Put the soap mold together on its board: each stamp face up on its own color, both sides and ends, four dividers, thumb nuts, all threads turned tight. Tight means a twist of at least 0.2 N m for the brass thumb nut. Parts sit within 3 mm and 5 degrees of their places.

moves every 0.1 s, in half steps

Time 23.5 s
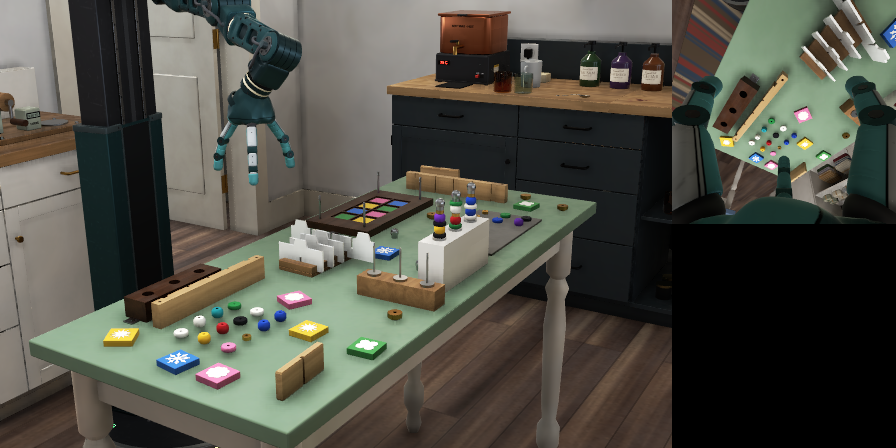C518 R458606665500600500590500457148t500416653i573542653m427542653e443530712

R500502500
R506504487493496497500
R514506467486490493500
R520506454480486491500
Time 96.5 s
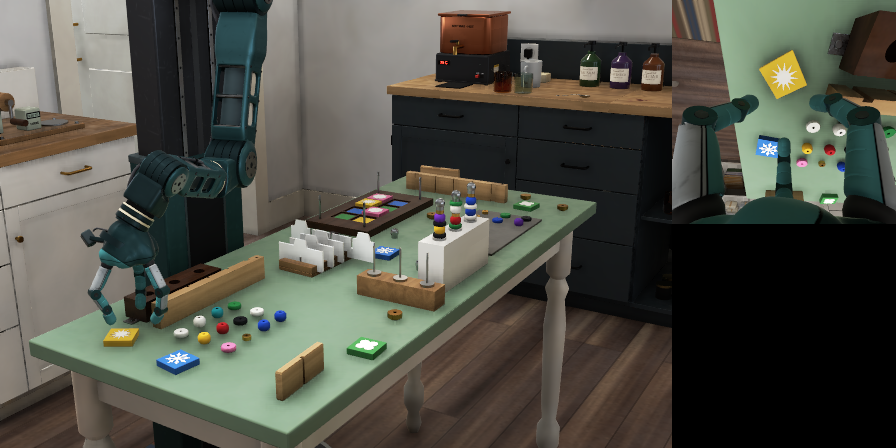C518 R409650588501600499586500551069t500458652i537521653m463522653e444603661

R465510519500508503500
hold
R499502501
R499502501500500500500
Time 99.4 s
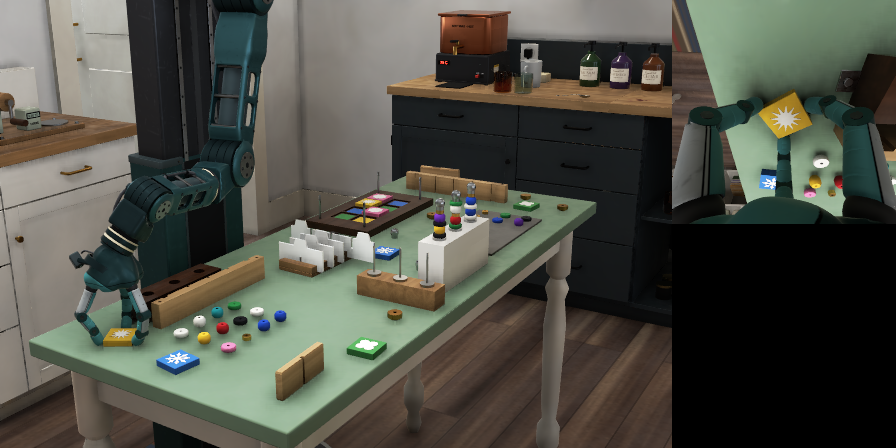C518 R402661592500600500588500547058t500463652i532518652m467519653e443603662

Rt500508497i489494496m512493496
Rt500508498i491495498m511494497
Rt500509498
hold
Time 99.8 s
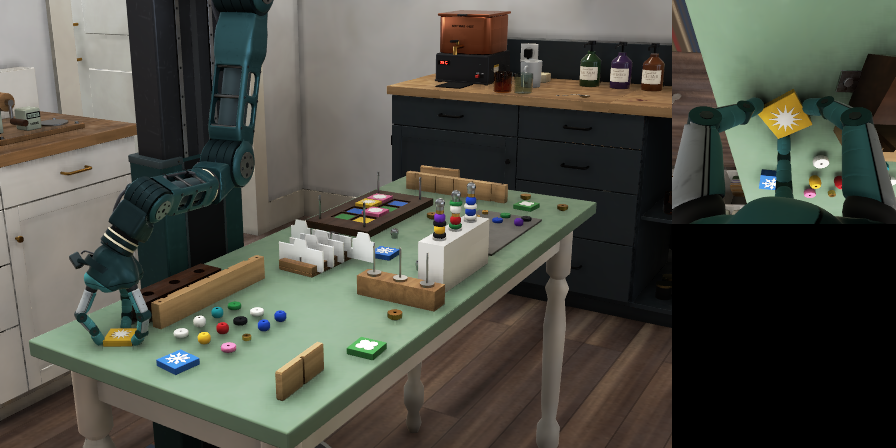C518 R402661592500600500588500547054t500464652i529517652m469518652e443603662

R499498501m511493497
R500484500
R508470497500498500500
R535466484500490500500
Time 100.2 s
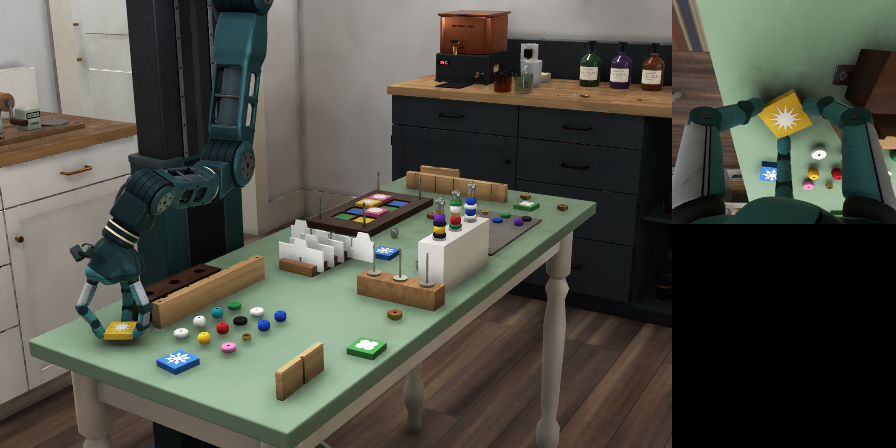C518 R404657591500600500587500549054t500464652i529517652m469518652e443603662

R567466470500482500500
R595466461500474500500
R615466460501470499500
R628466467501468499500
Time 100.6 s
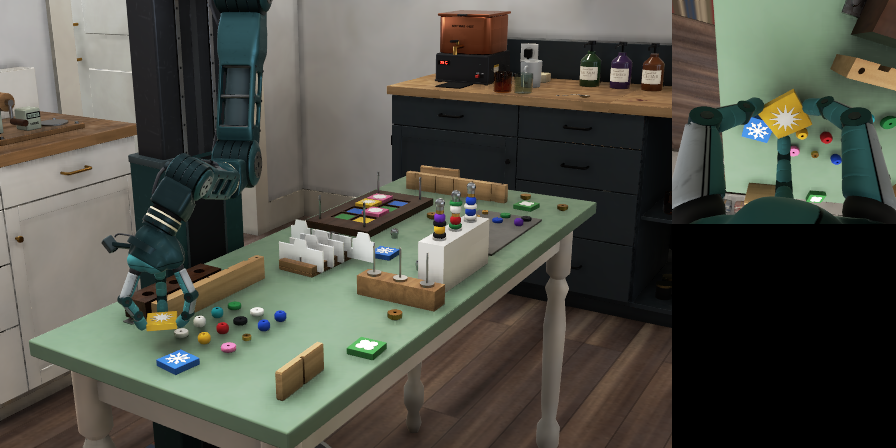C518 R423650583500600501578500563054t500464652i529517652m469518652e447603660

R632464474501466499500
R634462484501466499500
R634464495501466499500
R635464506501466499500
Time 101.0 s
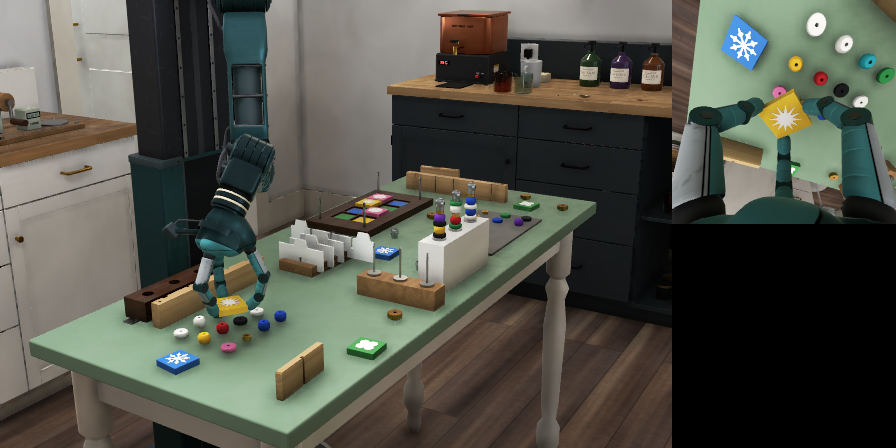C518 R453642579499600501559500581054t500464652i529517652m469518652e455602658

R635464515501466499500t500508498i492495497m510493497
R634462525501466499500i492495497m510493497
R630462535501466499500i492495497m510492497
R627464546501466499500m510492497
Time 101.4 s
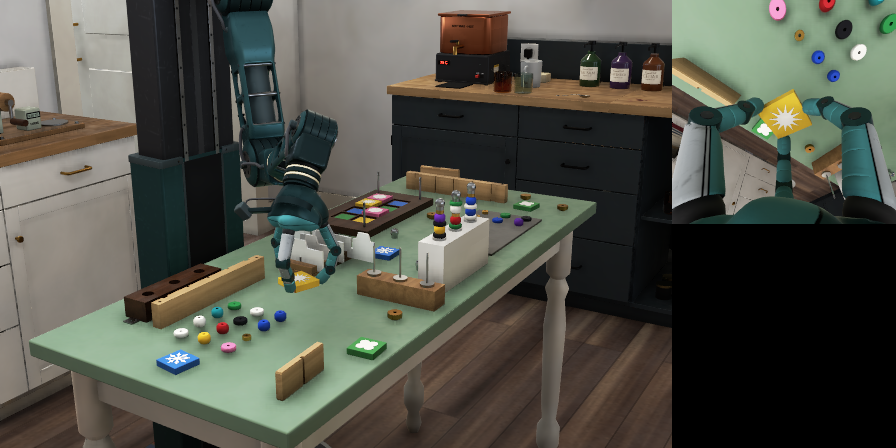C518 R486633585498600502534499594054t500464652i529517652m469518652e463601657

R625464555501466499500m510492497
R620462562501466499500m510492497
R615462571501466499500m510492497
R610462582501466499500m510492497
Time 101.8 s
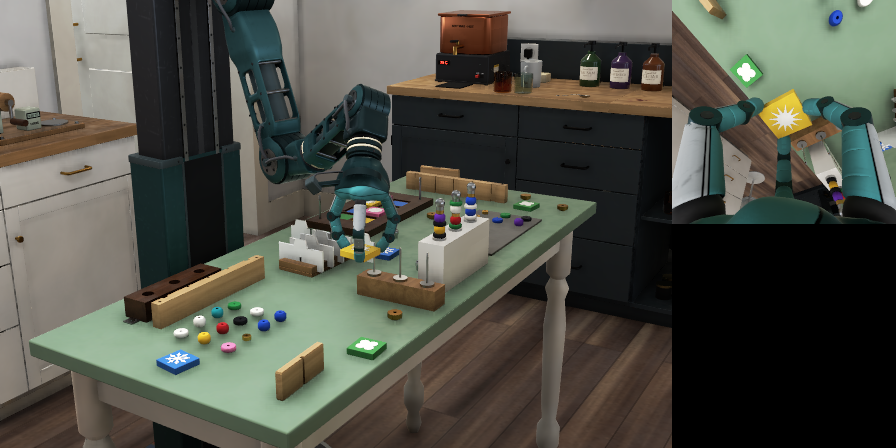C518 R512625599497600501508499600054t500464652i529517652m469518652e472600659

R604460591501466499500i492495497m510492497
R595462598501466499500m510492497
R589462604503464500500m510492497
R581462610501464501500m510492497
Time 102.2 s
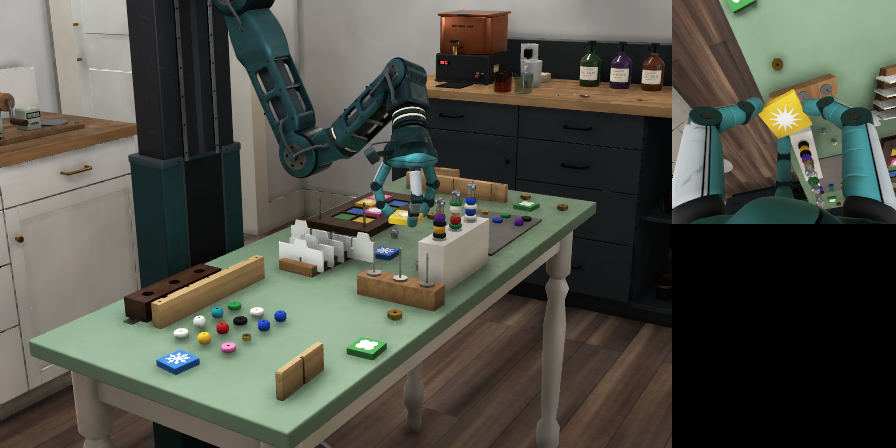C518 R533616621496600501482498598054t500464652i529517651m469518652e482598664

R574462617500464500500m510492497
R568470623500464497500m509492497
R564478624498462496500m509492497
R553488630498462496500m509491497
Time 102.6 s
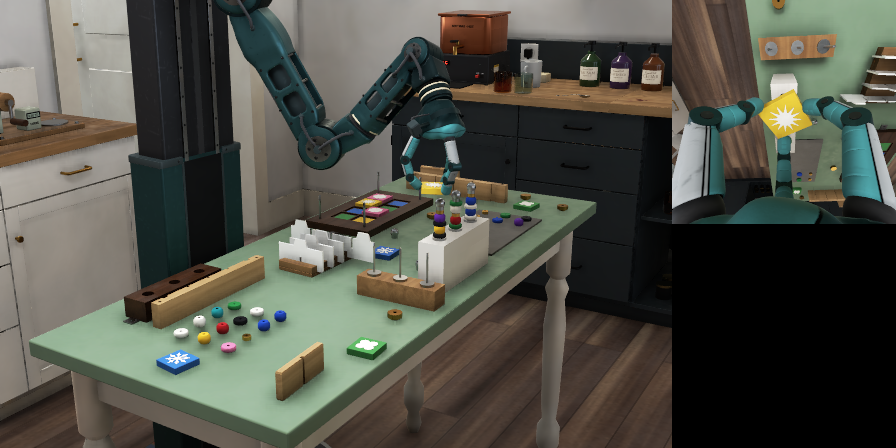C518 R546610644497600499459500591054t500464652i529517651m469518652e490596674

R542496636498462496500m509491497
R528502639499464499500m509491497
R514506640500464500500m509491497
R495520639503466503500m509491497
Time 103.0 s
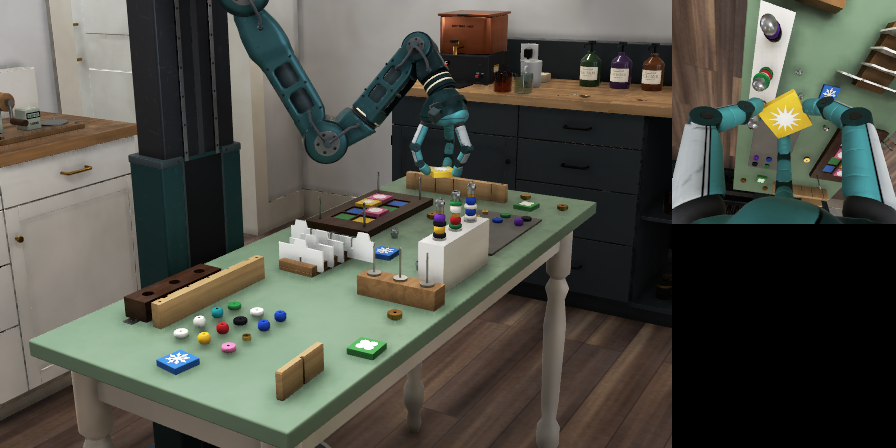C518 R553611678499600497432502574054t500464652i529517651m469518652e491596687

R478534636504468507500i492495498m509491497
R467544631503470508500i492495498m509491497
R461552628503468506500m509491497
R455554626501466501500i492495497m509491497
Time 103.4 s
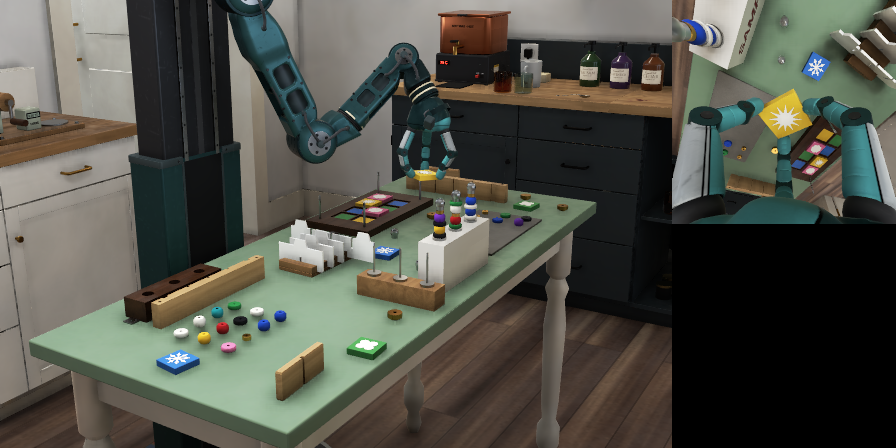C518 R546620706495600497417497555054t500464652i529517652m469518652e483599696

R451552624501466501500i492495497m509491497
R441552620501466501500t500509498i492495497m509491497
R434554616501466501500i493495497m509491497
R425554611501466501500i493495497m509491497
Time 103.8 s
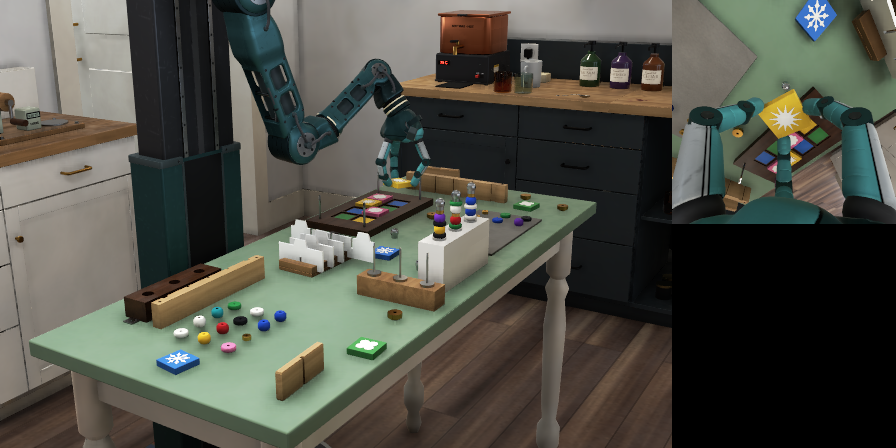C518 R533632732495600495405497532054t500464652i529517651m469518652e474601701

R419554603501466501500i493495498m509491497
R427562583501472501500i493495498m509491497
R438570562501478501500i493495498m509491497
R454568542501484501500i493495498m509491497
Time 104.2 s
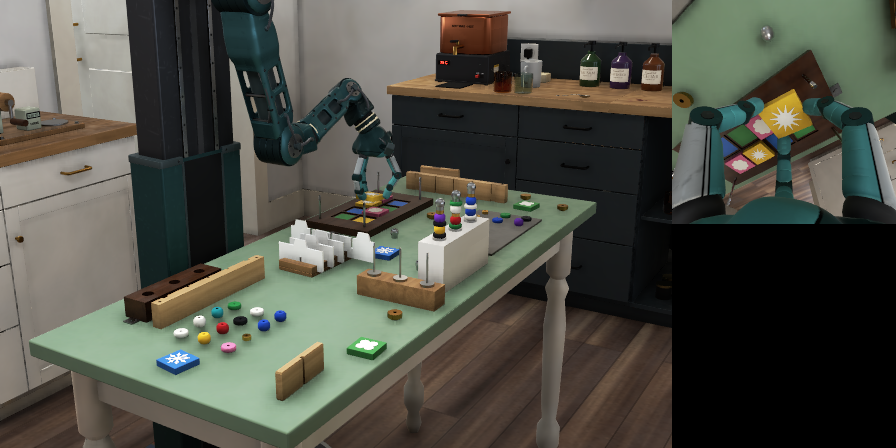C518 R518645748495600494401496512054t500464652i529517651m469518652e466602703

R467560526500488500500i493495498m509491497
R481544515i493495498m509491497
R490530507503498500500i493495498m509491497
R496516504i493495498m509490497
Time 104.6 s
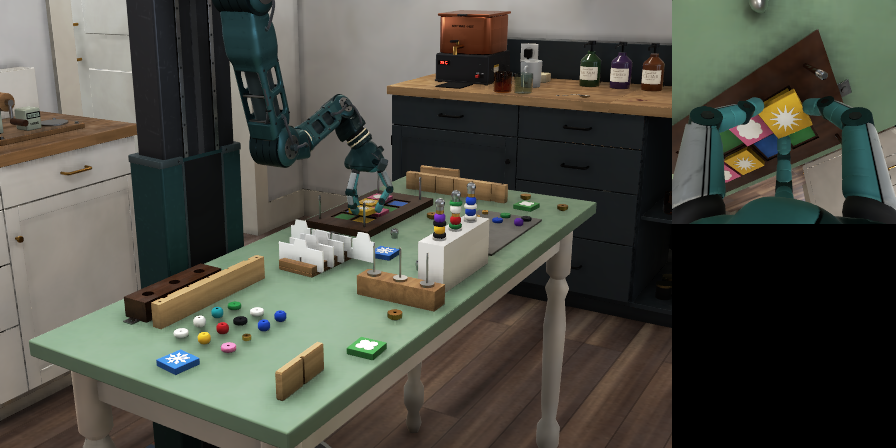C518 R515653751496600494400496508054t500464652i529517651m469518652e463603702

R499506501500500500500i493495498m509490497
Ri493495498m509490497
Ri493495498m509490497
Ri493495498m509490497
Ri493495498m509490497
Ri493495498m509490497
Ri493495498m509490497
Ri493495497m509490497
Ri493495497m509490497
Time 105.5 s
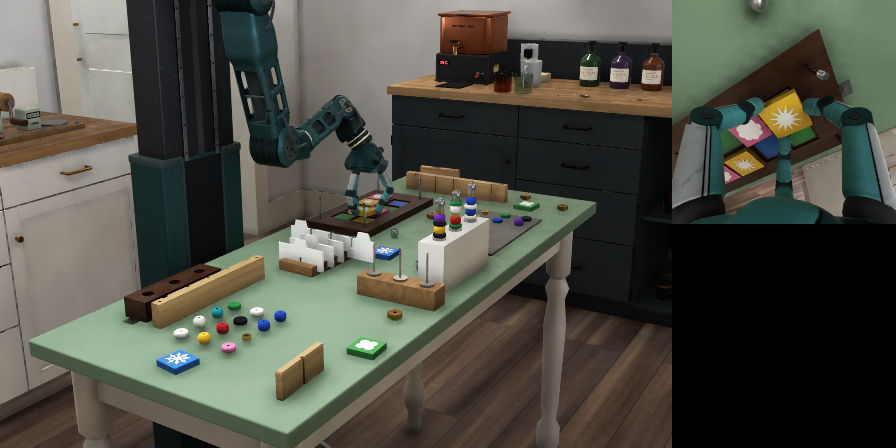C518 R515653751496600494400496508054t500464652i529517651m469518652e463603702

Ri493495498m509490497
Ri493495498m509490497
R497508503i493495498m509490497
R499516504499498499500i493495498m509490497
R499518504i493495498m509490497
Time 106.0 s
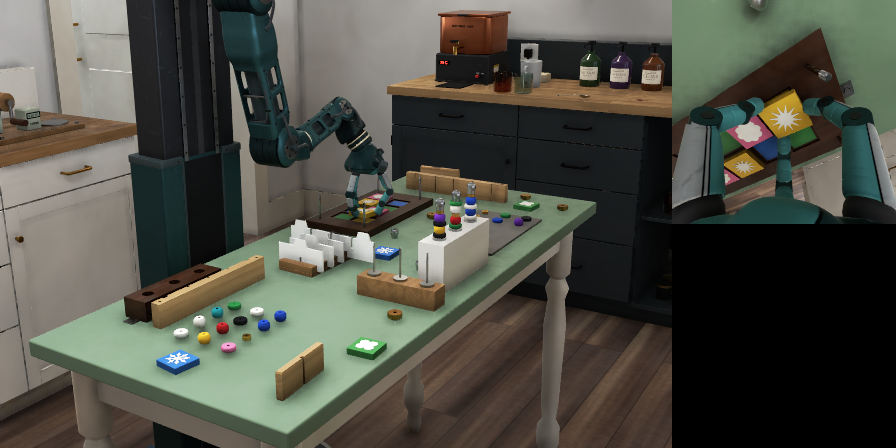C518 R515655751496600493400496507054t500464652i529517651m469518652e463603702

R497514503i493495498m509490497
R497512503i493495498m509490497
R499508501i493495498m509490497
Ri494495498m508490498
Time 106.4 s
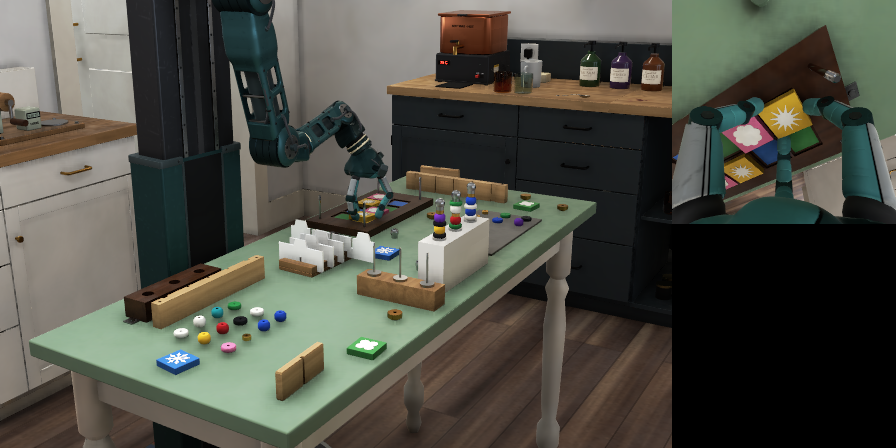C518 R515657752496600493400497507054t500464652i529517651m469518652e463603702

R499506501i494495498m508490498
Rt500510497i494495498m508490497
Ri494495498m508490498
Rt500509498i494495498m508490498
Ri494495498m508490498
Ri494495498m508490498
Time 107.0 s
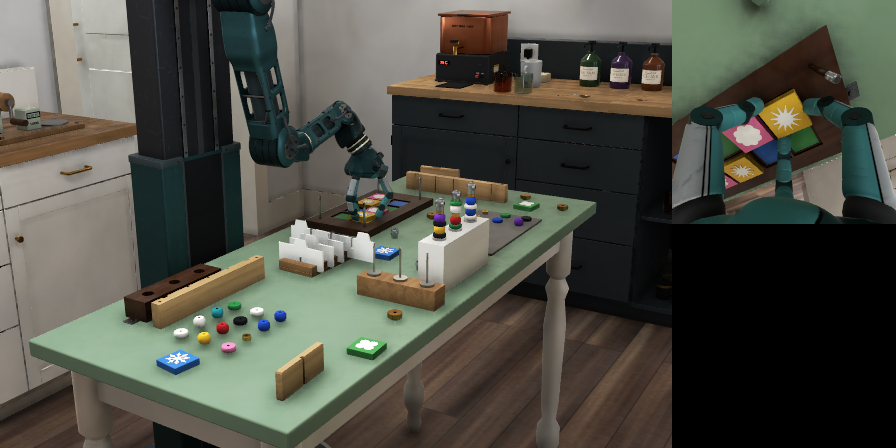C518 R515657752496600494400497507054t500464652i529517651m469518652e463603702

Ri494495498m508490497
R499502501500500500500i494495498m508490497
Ri494495498m508490497
Ri494495498m508490497
Ri494495498m508490498
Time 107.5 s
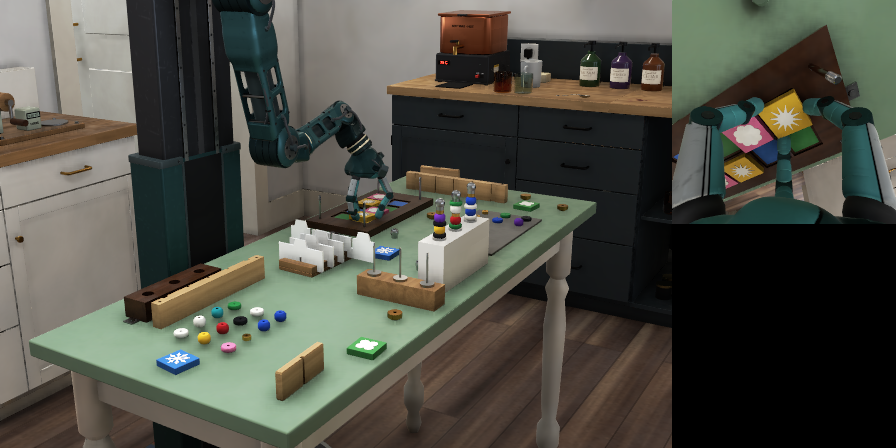C518 R515657752496600494400496507054t500464652i529517651m469518652e463603702

Rt500508498i495495498m507492498
Rt500503499i498498499m503497499
R499504501t500499500i501500500m500500499
Rt500499500m499501500
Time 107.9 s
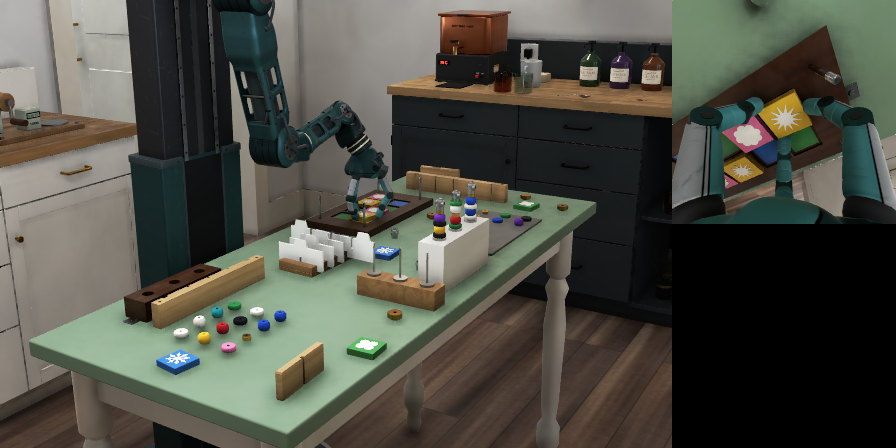C518 R515657752496600494400496507055t500464652i529517651m468518652e463603702

Rt500498500i502501500m498501500
Rt500498500i502501500m498501500
hold
Rt500499500
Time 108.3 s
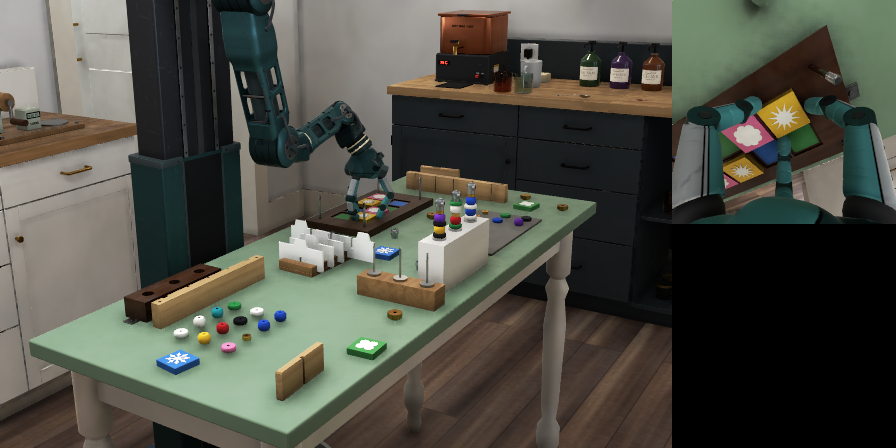C518 R515657752496600494400497507059t500462652i531518652m466519652e463603702

hold
Rt500498500
hold
R497500500503500497500
R497496500510500493500
R497494500514500491500i502501500
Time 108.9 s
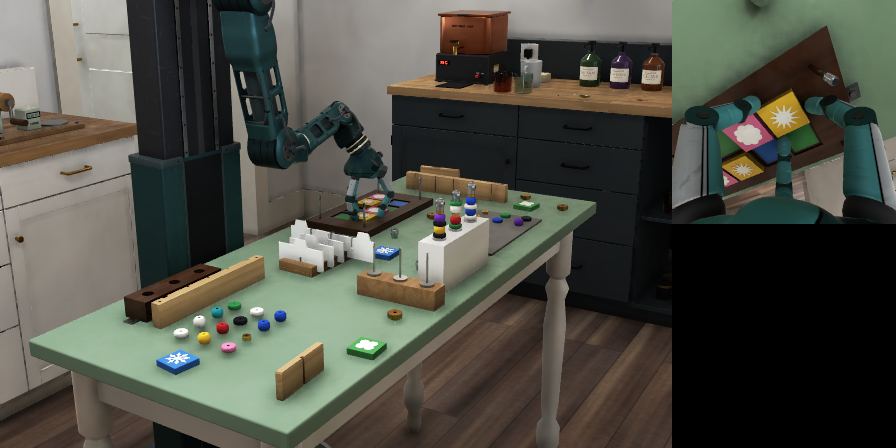C518 R515656751499600497400499507061t500460652i532518652m466520652e462604700

R497494500514500491500
R499494501514500491500i502501501
R500496506513500493500
R503500508508500494500
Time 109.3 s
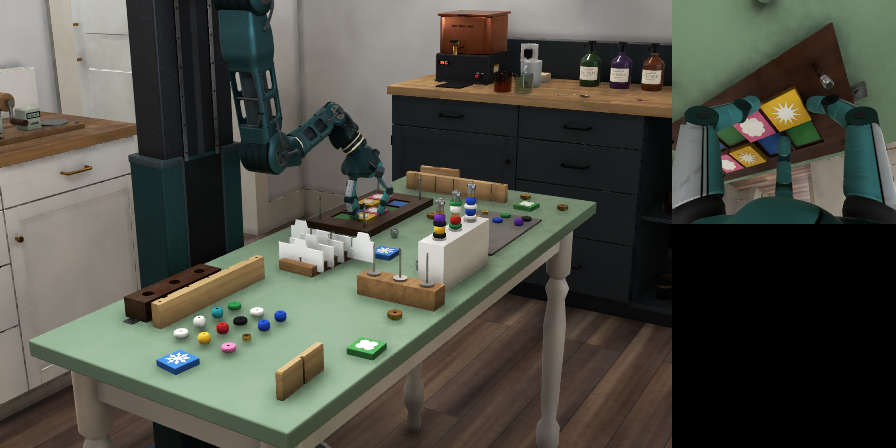C518 R515655752505600508400504507063t500460652i534520652m466520652e459605694

R503502508506500497500
R502502507
hold
R497500500497500500500
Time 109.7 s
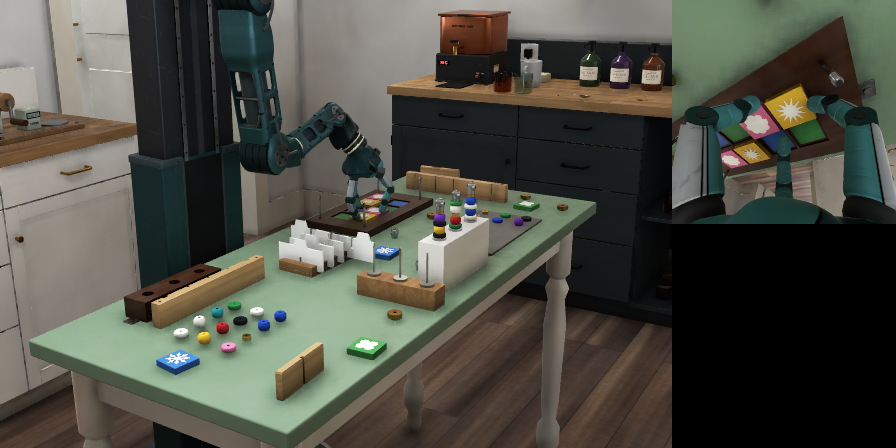C518 R516655753506599510400506507063t500460652i534520653m466520652e459605694

R494496497494500503500
R494488497492500506500m500500501
R494484497489500506500
R496488499492500506500
